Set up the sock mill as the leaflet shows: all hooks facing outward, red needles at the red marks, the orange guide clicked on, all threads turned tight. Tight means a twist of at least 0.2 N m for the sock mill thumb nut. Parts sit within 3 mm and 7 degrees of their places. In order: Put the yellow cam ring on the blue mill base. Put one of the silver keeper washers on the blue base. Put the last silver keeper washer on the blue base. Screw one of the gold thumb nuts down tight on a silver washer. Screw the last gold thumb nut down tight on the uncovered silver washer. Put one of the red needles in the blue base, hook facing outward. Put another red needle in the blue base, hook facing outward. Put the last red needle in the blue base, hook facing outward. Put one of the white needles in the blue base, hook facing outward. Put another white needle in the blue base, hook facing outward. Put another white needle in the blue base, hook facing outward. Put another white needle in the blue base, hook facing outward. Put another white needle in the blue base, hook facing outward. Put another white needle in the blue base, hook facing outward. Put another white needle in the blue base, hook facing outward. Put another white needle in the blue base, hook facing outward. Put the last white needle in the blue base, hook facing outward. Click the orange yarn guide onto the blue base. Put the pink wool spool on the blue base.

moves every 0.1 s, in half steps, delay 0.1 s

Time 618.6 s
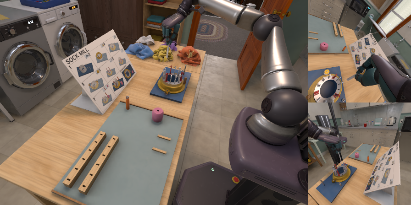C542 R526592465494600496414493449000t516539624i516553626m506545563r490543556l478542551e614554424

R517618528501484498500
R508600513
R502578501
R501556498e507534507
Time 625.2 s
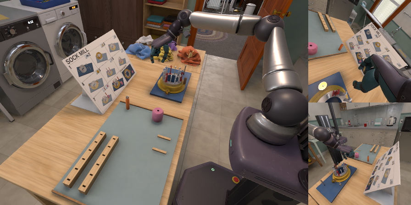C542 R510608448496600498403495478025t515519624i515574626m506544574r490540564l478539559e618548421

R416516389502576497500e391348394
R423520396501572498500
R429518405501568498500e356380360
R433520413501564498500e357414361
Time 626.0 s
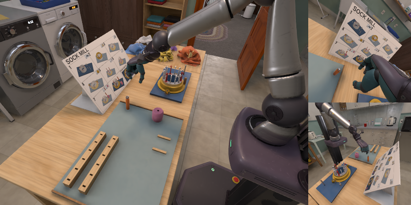C542 R483617413500600499420501560025t515519624i515574626m506544574r490540565l478539560e574513381

R461564451503524499500e413524453
R479558474
R494538491
hold
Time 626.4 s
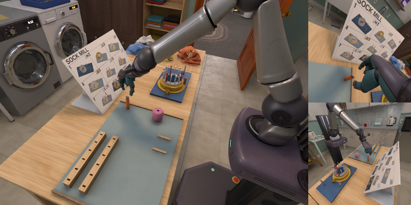C542 R476628405500600500429500570025t515519624i515574626m506544574r490540565l478539560e562516376

hold
hold
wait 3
R502498504
hold
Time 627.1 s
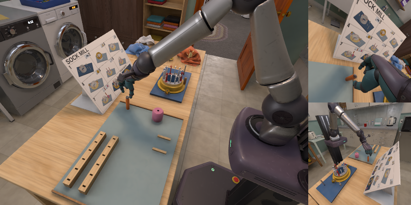C542 R476629405500600500429500570025t515519624i515574626m506544574r490540565l478539560e561517375

hold
hold
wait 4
R503520499t501505500i500495500
R506540499
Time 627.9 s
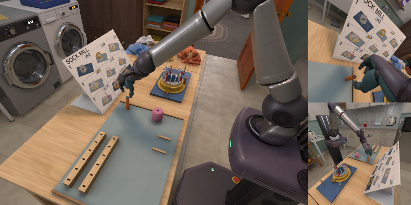C542 R476629405500600500429500570025t515519624i515574626m506544574r490540565l478539560e561517375

R506554499t500505500i500495500
R506552499t500504500i500494500
R503534499t500504500i500495500
R503518499t500504500i500494500
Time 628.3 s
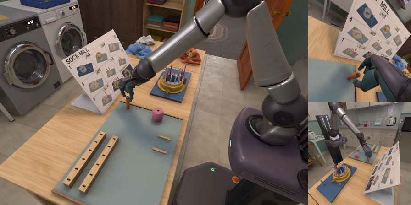C542 R476638405500600500429500570016t515525624i515568626m506544574r490540565l478539560e555520374

Rt500504500i500494500
Rt500504500i500494500
Rt500504500i501494500
Rt500505500i501494500
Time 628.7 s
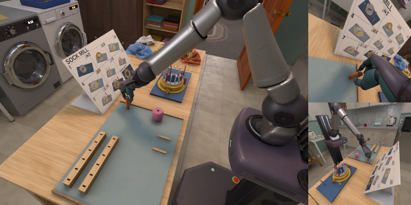C542 R476639405500600500429500570008t515529625i515561626m506544574r490540565l478539560e554521374

Rt500503499i501495499
Rt500509497i501490496m500500498r500500498l501501498
Rt501516494i502484493m500500497r500500497
R503494499t502518494i503484493l501501497
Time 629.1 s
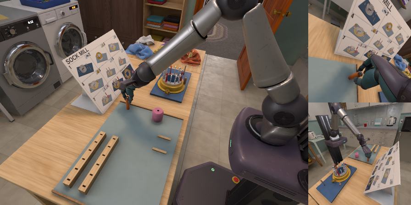C542 R476639405500600500429500570006t515530624i516558626m506544573r490540565l479539559e554521374

R502476501i503483494m500500497r500500497
R505454506m500500497r500500497l500500498
R519434530499496502500m500500497l500500498
R535424555499490502500m500500497r500500497l500500498
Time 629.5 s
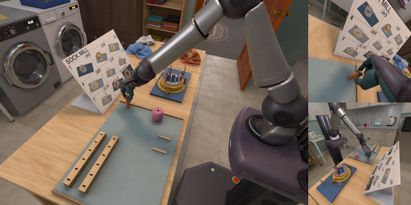C542 R476634406500600500429500570005t515531624i516558626m506544570r491540561l479540556e559518375

R552428584500480500500e598478572
R565438600500470500500m500500497r499501497l500501498
R570450611500462500500
R570456613500458500500m500500497l500501498
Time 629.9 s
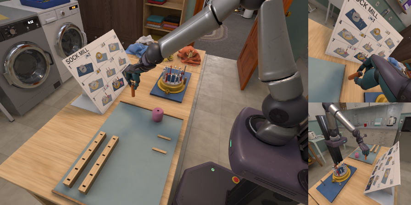C542 R485623420500600500420500560005t515531624i516558626m507544566r490541558l479540553e578515389

R572460617500456500500
R577464625499456502500m500501497r500501499l500501498e656594630
R582468631499454502500e650618622
R586472634501452503500e630632604
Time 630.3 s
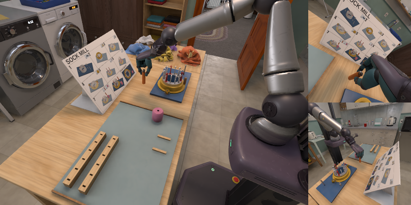C542 R498617440501600500408501538006t515531624i516558626m507545563r490541557l478542551e603529410

R586478634501452503500r500502499e600632580
R586486634502452501500e565628564
R584498632500452500500
R582510631500456500500
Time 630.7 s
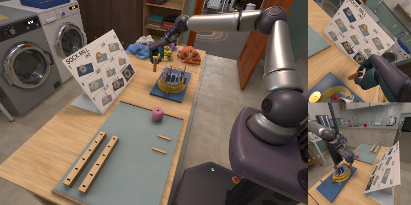C542 R513613463500600500401500511006t515531624i516558626m507545563r490543556l478542551e618551422

R575526617500464500500
R562542593500476500500
R544552564501486498500
R523554533
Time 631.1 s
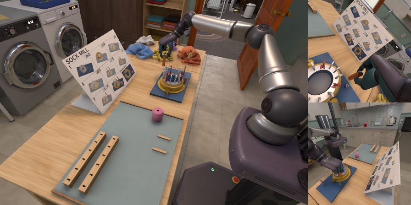C542 R524617481499600499400499492006t515531624i516558626m507545563r490543556l478542551e616562426

R509542511
hold
R501508498
hold
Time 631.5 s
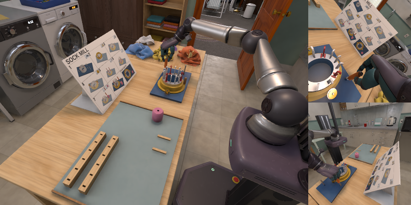C542 R527625486500600500401500489006t515531624i516558626m507545563r490543556l478542551e614567428

hold
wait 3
R501496496
hold
R501496496
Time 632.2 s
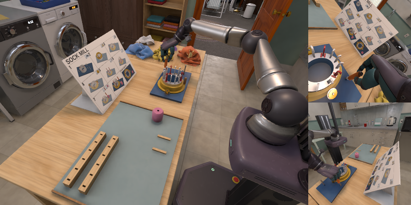C542 R527625485500600500401500489006t515531624i516558626m507545563r490543556l478542551e614567428

hold
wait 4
R501500498501500503500
R500504500500498507500
R500508500
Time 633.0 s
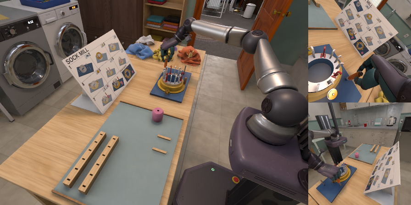C542 R527626485499600500401499489006t515531624i516558626m507545563r490543556l478542551e615568428

hold
R499506497
R499506497
R501508496
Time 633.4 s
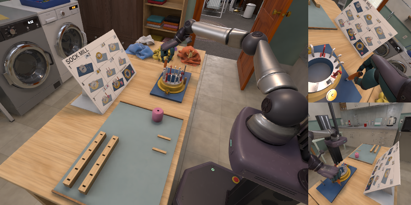C542 R527627486497600500401497488006t515531624i516558626m507545563r490543556l478542551e615569428

R499510497e502514501
R502512497
R501512498
R501512498
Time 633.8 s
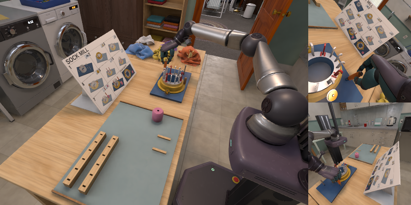C542 R527629486497600500401497488006t516531624i516558626m507545563r490543556l478542551e615571428

R499510497
hold
Rt503517495i503483493
hold
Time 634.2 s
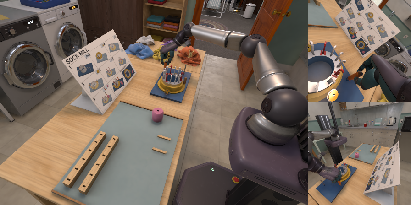C542 R526631485497600500401497488006t516531624i516558626m507545563r490543556l478542551e615572428

hold
R501500498
R501504498
R501508498
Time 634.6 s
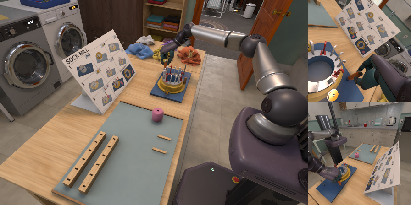C542 R527631486497600500401497488006t517531624i517558625m507545563r490543556l478542551e615572428

R502510497
R502514497
R501516498
R501520498
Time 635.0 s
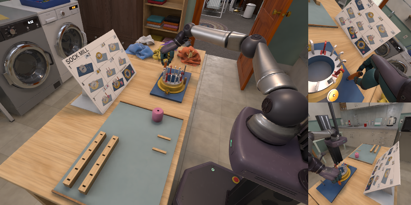C542 R527631486497600500401497489006t517531624i517558625m507545563r490543556l478542551e615572428

R499524497
R501526496
R502528497t500517495
R501498498
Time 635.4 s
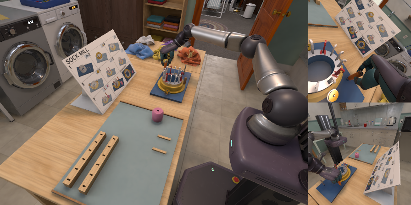C542 R526632486497600500401497489006t516531624i517558625m507545563r490543556l478542551e615573428

hold
R500494500500500500500
R501496498
hold
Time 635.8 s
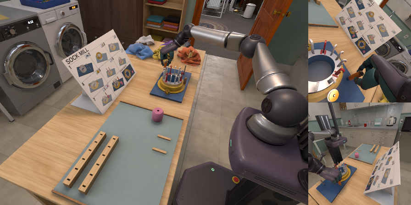C542 R526632486497600500401497488006t516530624i517557625m507545562r490543556l478542551e615573428

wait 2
R502494497
R502490497
R501486498
hold
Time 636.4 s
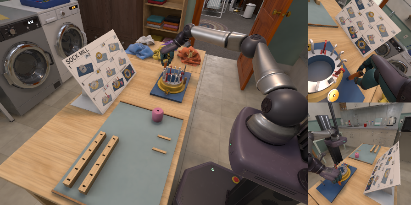C542 R527632485497600500401497488006t516531624i517558625m507545562r490543556l478542551e615572428

hold
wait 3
R499488497t501509497i501491497
R499486497t500499500i500499500
Rt500498500i500502500
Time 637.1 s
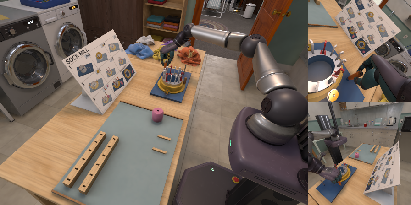C542 R526631486497600500401497489007t516530624i517558625m507545562r490543556l478542551e615572428

R502492497t500496500i500504500
R502498497t500491500i499512500m500500502r500499502l500499501
R502494497t500491500i499512500m500497504r500496504l501497503
R502474497t500496500m500499506r500499505l500499504
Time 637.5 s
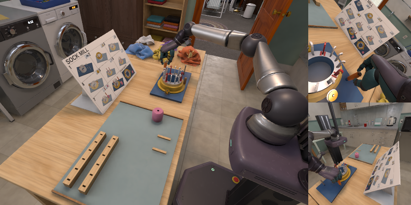C542 R527630486497600500401497489020t516522625i516568626m507545564r490542558l478541552e615571428

R501450496i499503500m500500506r500499503l500499503
R499434487m500500506r500501505l501499506
R499434477499500497500m500500506
R497448462501500496500m500500502
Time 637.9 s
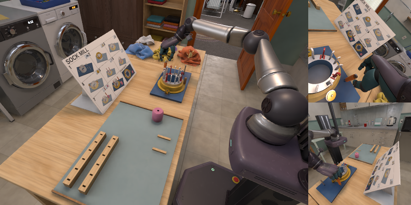C542 R526620484497600500401497489021t516522625i515572626m507543572r490541563l479539558e616565427

R496462453501500496500t499500500m500500502r500500502
R497478462501500496500e515478493
Rr500499501
Rr500499501
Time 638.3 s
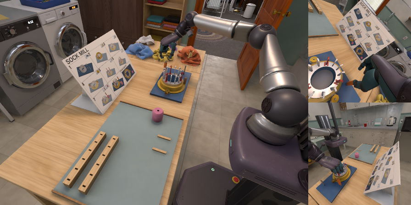C542 R526616478500600500401500489021t515522625i515572626m507543574r490541565l479539559e618560426

hold
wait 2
Rt500497501i500505501m499500505
Rt500487502i502515502m498505523
Rt500475501i505525501m497525543
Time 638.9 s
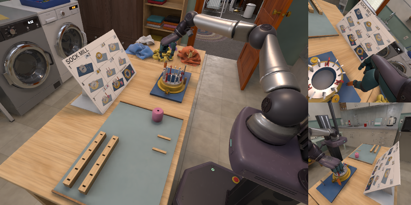C542 R526616478500600500401500489028t515518626i515578627m505543581r490540566l479539559e618561426

Rt500471498i505527498m500549546
Rt500479496i503519496m502557528
Ri505509497m501536509
Rm501520500
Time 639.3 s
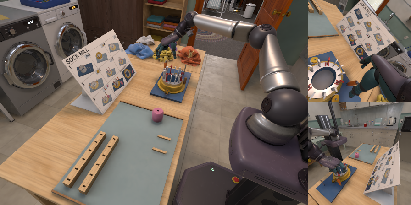C542 R526616478500600500401500489096t515490623i521602625m506598626r490540566l479539559e618561426

hold
Ri501504499
hold
hold
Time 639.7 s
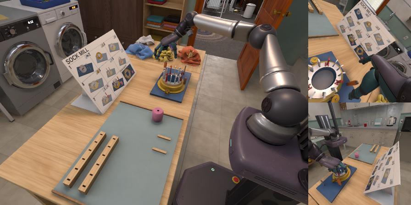C542 R526616478500600500401500489096t515488623i524604625m506606626r490540566l479539559e618561426

hold
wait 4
R499498473t500511502i500492501m500493500
R494498445i500488501m500489500
R491498404500498500500i500489500m500489499
